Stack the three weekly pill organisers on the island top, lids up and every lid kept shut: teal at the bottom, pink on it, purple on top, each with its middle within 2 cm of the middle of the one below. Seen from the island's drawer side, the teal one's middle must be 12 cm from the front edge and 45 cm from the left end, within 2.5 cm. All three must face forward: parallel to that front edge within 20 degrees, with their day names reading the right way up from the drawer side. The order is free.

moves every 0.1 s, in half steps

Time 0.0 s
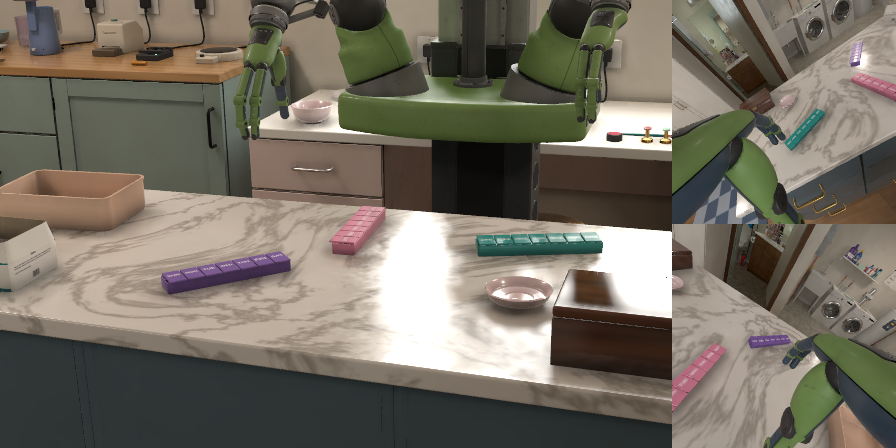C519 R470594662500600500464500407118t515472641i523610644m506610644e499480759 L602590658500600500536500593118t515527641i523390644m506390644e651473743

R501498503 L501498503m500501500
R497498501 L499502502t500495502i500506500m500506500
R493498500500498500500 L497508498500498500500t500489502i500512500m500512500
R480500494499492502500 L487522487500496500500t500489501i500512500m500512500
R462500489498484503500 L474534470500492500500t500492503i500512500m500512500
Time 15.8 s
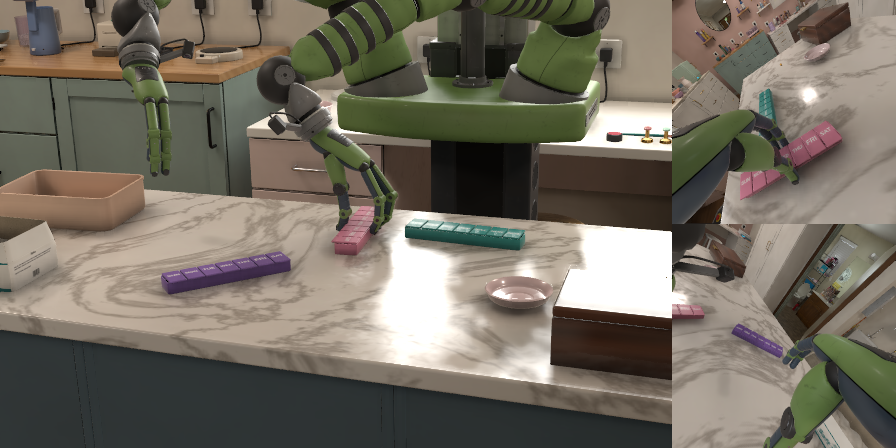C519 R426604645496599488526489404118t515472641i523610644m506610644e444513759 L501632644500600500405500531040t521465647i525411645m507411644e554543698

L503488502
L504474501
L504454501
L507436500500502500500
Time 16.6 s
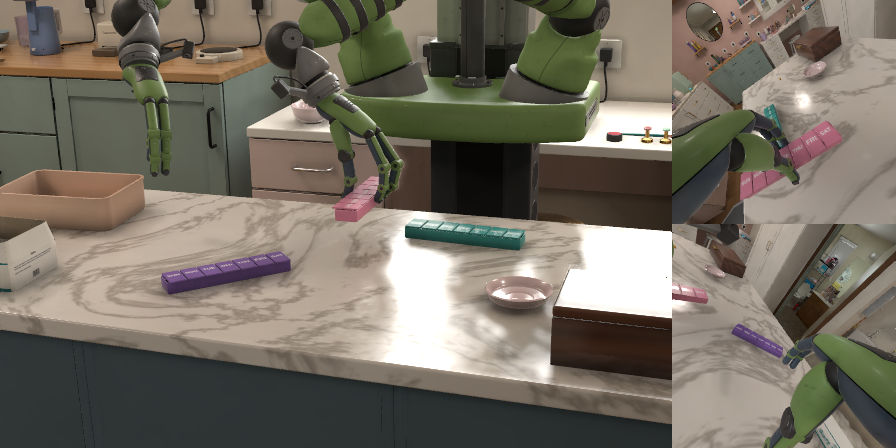C519 R426604645496599488526489404118t515472641i523610644m506610644e444513759 L504617643500600500410500543040t521465647i525411645m507411644e560530698

L570466492500566500500
L579480490500574500500
L583490491500578500500
L586496490500580500500e610418490
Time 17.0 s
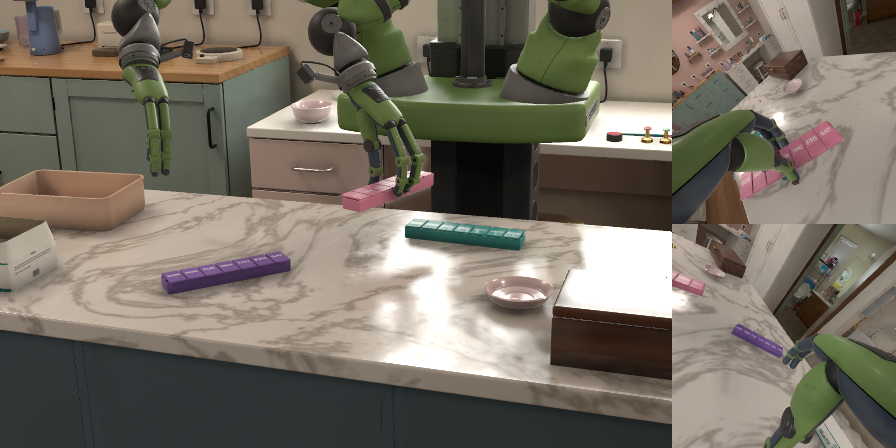C519 R426604645496599488526489404118t515472641i523610644m506610644e444513759 L516614641500600500432500573040t521465647i525411645m507411644e574514696

L588498492500582500500e614428492
L586498490500582500500e615436493
L586498490500582500500
L586498490500582500500
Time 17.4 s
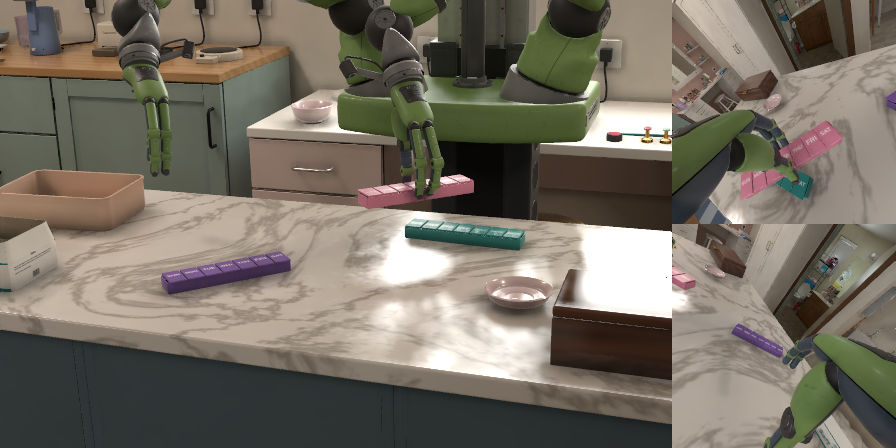C519 R426604645496599488526489404118t515472641i523610644m506610644e444513759 L528614639500600500469500595040t521465647i525411645m507411644e592503695

L586498490500582500500
L586498490500582500500
L585498492502578501500
L582498493502574501500
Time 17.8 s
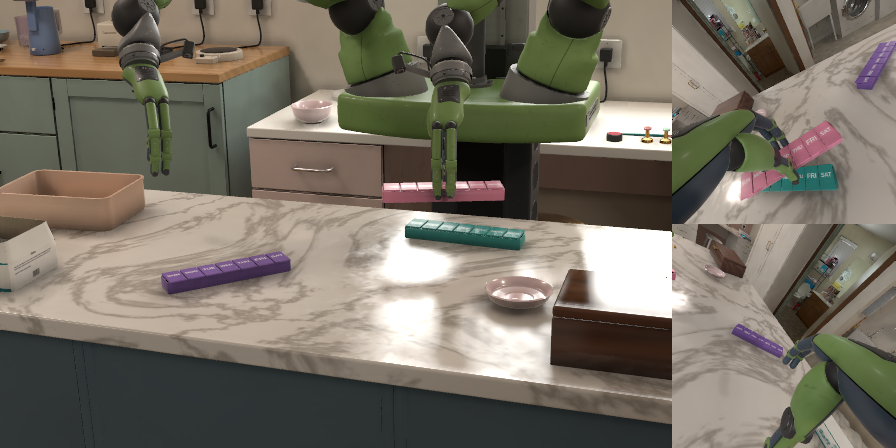C519 R426604645496599488526489404118t515472641i523610644m506610644e444513759 L541614638501600500512500599040t521465647i525411645m507411644e609497696

L572498493502564501500
L558498493500554500500
L539498495499538502500
L526498498
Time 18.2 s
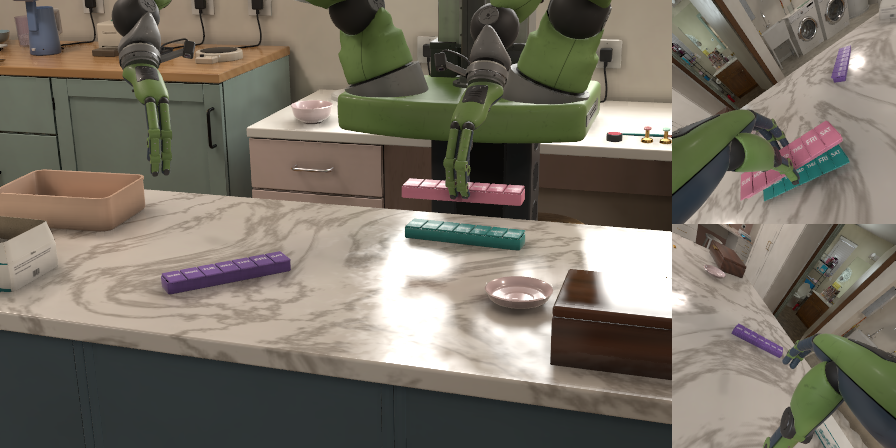C519 R426604645496599488526489404118t515472641i523610644m506610644e444513759 L550615636500600500539500592040t521465647i525411645m507411644e620494698

L513498499499510502500
L506498502500504500500
hold
hold
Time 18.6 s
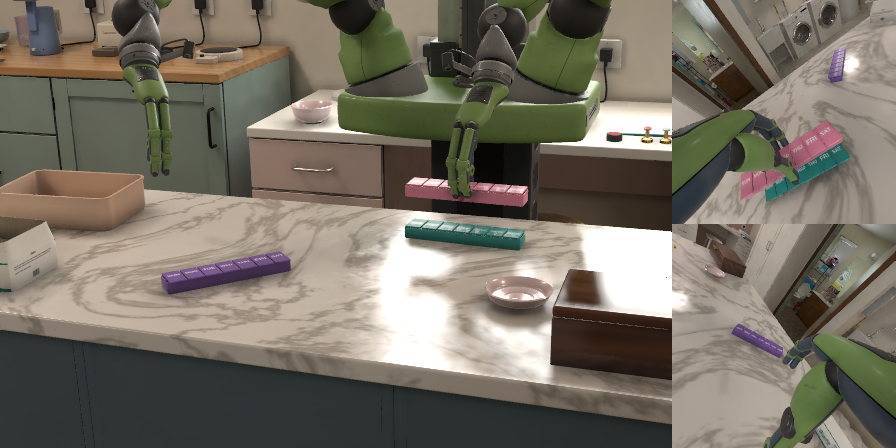C519 R426604645496599488526489404118t515472641i523610644m506610644e444513759 L551615636500600500542500591040t521465647i525411645m507411644e622494698

hold
L502498501
L502500501
L502510501
L502524501
L502540501
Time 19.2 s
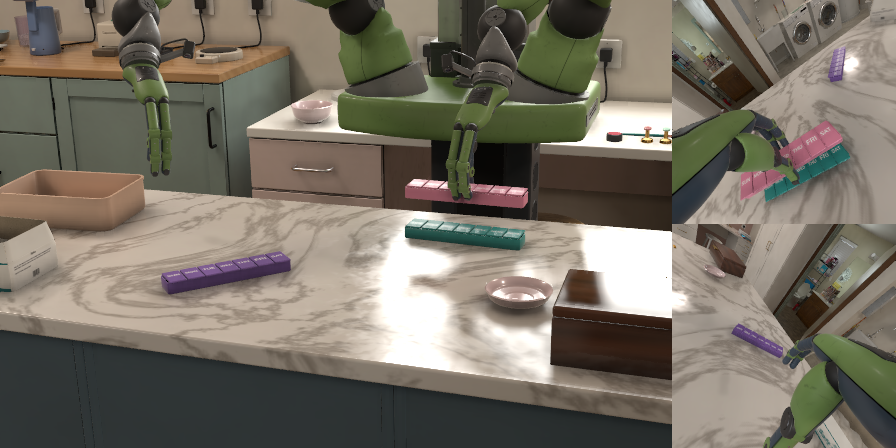C519 R426604645496599488526489404118t515472641i523610644m506610644e444513759 L551616636500600500542500591040t521465647i525411645m507411644e622494697

L502550501
L502552501
L502548501
L502536501
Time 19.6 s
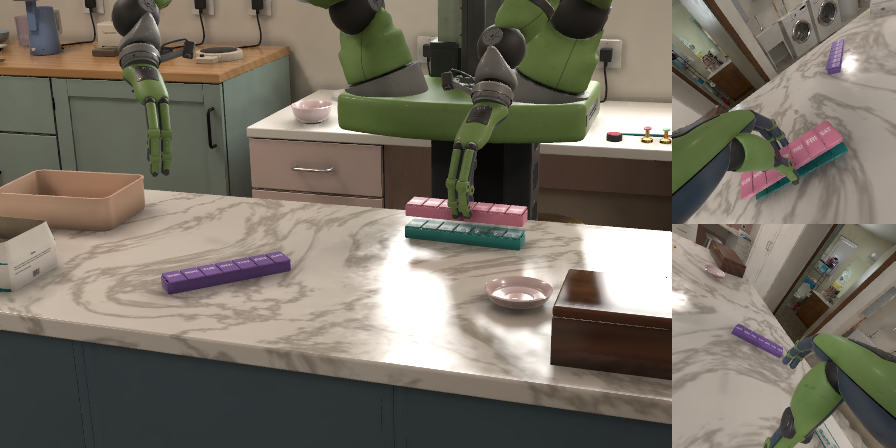C519 R426604645496599488526489404118t515472641i523610644m506610644e444513759 L551623636500600500542500591040t521465647i525411645m507411644e621499693

L502524501
L502512501
hold
hold
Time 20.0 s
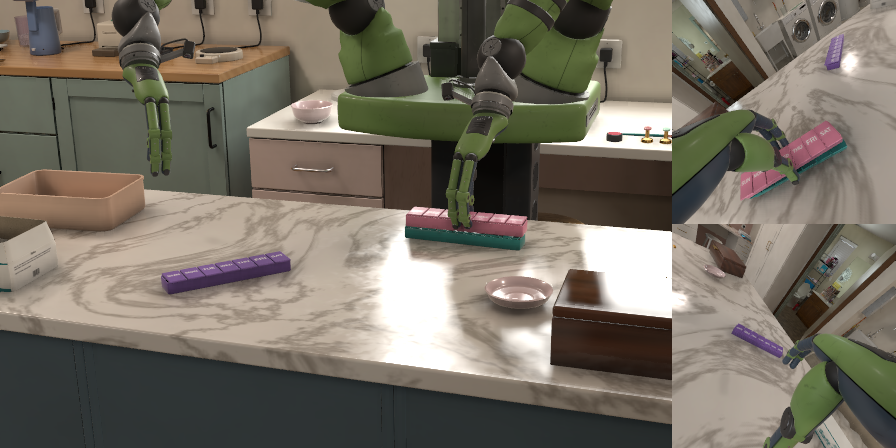C519 R426604645496599488526489404118t515472641i523610644m506610644e444513759 L551627636500600500542500591040t521465647i525411645m507411644e621502691

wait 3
L501500503
hold
hold
L501500503t499508501i500493500m500494501
Lt498509500i499493499
Lt498510500i498493500m500493501
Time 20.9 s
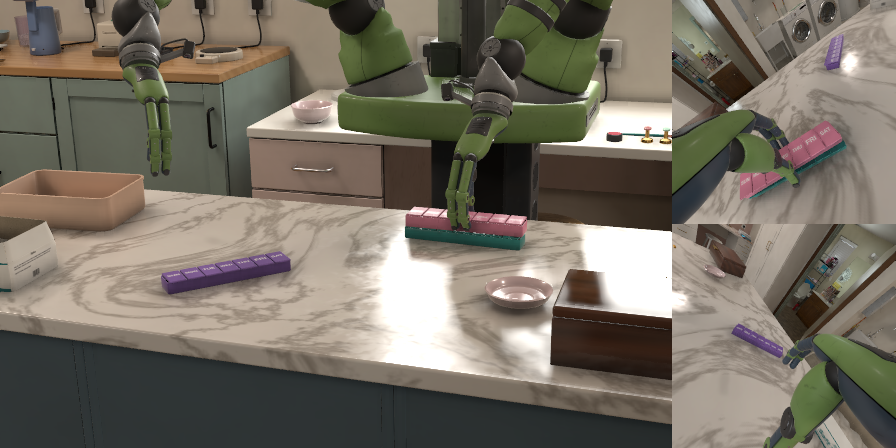C519 R426604645496599488526489404118t515472641i523610644m506610644e444513759 L550627636500600500542500591050t520471647i525406645m507406645e621502690

Li499493499m500493500
Lt500501500i500493499
Lt500498500i500494499m499495499
Lm499496499
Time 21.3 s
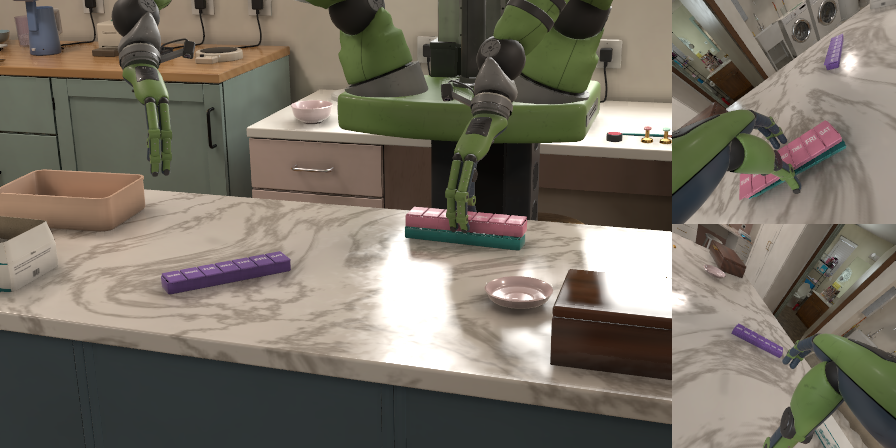C519 R426604645496599488526489404118t515472641i523610644m506610644e444513759 L550627636500600500542500591062t519475647i524397644m507399644e621502690

hold
Lm500498500
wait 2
R504498498t500505502i500495500m500494500 L501488503
R508498491t500511502i500489500m500489500 L501474503i499500500
